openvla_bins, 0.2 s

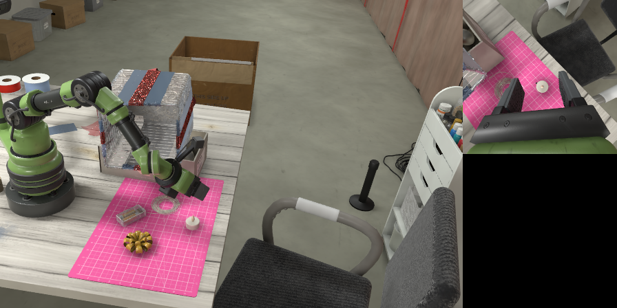R -99 85 1070, 45 37 81, 75 33 -57, 62. Camera 791, 8 -84 -54

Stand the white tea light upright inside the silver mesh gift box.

124 144 133 136 137 138 169
